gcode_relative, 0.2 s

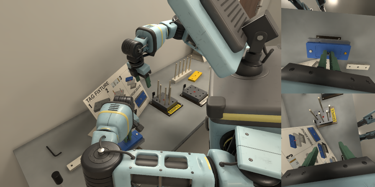R 423 -195 275, -13 -25 -96, -89 46 0, 68. L 424 43 113, 0 0 -100, 59 80 0, 11. Base. Camera 174 525 787, 27 -74 -61, -95 -33 -3

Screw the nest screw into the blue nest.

T2 G91 G1 X-0.1 Y-0.3 Z-0.1 A-0.3 B-0.2 C-21.9 S0.0
